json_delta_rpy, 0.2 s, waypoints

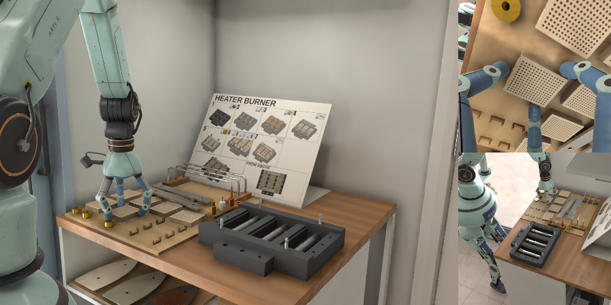R 369 207 26, 0 0 -100, 100 0 0, 70, tips 0 -43 147, 37 21 146, -37 21 146. Base. Camera -246 -577 405, 77 59 -24, 61 -79 2

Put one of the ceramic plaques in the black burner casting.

{"arm": {"position": {"x": 0.1, "y": 0.1, "z": 0.0}, "grip": 0.34, "thumb": {"thumb_x": 0.0, "thumb_y": 4.9, "thumb_z": 0.0}, "index": {"index_x": -6.0, "index_y": -3.1, "index_z": 0.1}, "middle": {"middle_x": 6.0, "middle_y": -3.1, "middle_z": 0.1}}, "base": {"forward": 0.1, "left": 0.0, "turn_left": 0.0}}
